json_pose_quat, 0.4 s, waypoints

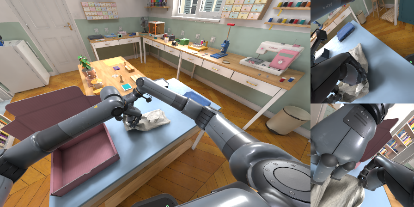R 596 50 101, -2 24 -97, -7 97 24, 0, tips 15 39 124, 24 53 126, 6 49 124, -13 48 121. L 490 14 102, -9 22 -97, -31 92 23, 0, tips 15 -44 123, 24 -50 125, 6 -59 124, -13 -49 120. Base. Head -14 43. Camera 130 -19 580, 71 -18 -68, -25 -97 0
{"right": {"position": [0.596, 0.050, 0.101], "rotation": [0.004, 0.034, -0.992, -0.123], "gripper": 0.000, "thumb": [0.015, 0.039, 0.124], "index": [0.024, 0.053, 0.126], "middle": [0.006, 0.049, 0.124], "ring": [-0.013, 0.048, 0.121]}, "left": {"position": [0.490, 0.014, 0.102], "rotation": [0.025, 0.160, -0.980, -0.115], "gripper": 0.000, "thumb": [0.015, -0.044, 0.123], "index": [0.024, -0.050, 0.125], "middle": [0.006, -0.059, 0.124], "ring": [-0.013, -0.049, 0.120]}, "base": [0.000, 0.000, 0.000], "head": [-0.250, 0.750]}

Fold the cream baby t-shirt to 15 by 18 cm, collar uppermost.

{"right": {"position": [0.595, 0.061, 0.062], "rotation": [0.004, 0.034, -0.989, -0.141], "thumb": [0.019, 0.061, 0.115], "index": [0.023, 0.039, 0.119], "middle": [0.006, 0.045, 0.122], "ring": [-0.012, 0.049, 0.121]}, "left": {"position": [0.488, 0.025, 0.062], "rotation": [0.029, 0.159, -0.978, -0.135], "thumb": [0.020, -0.069, 0.111], "index": [0.022, -0.035, 0.118], "middle": [0.006, -0.051, 0.121], "ring": [-0.013, -0.048, 0.121]}, "base": [0.000, 0.000, -0.001], "head": [-0.248, 0.749]}
